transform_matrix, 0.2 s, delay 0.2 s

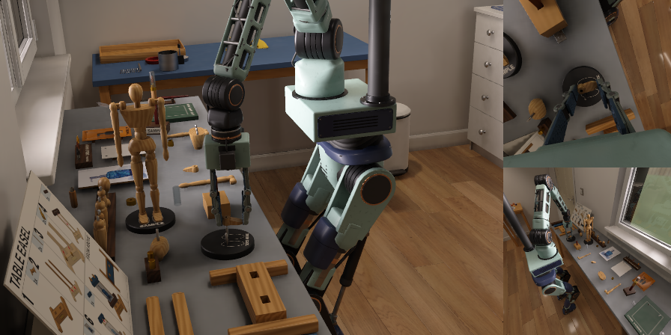R 345 345 71, -1 -1 -100, -98 19 0, 45. Base. Camera 561 1679 723, -18 -91 -37, -98 21 -5
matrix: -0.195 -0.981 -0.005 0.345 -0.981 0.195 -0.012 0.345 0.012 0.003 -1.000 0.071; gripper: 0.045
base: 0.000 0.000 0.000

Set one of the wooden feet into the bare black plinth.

matrix: -0.203 -0.979 -0.005 0.346 -0.979 0.203 -0.012 0.345 0.012 0.003 -1.000 0.062; gripper: 0.035
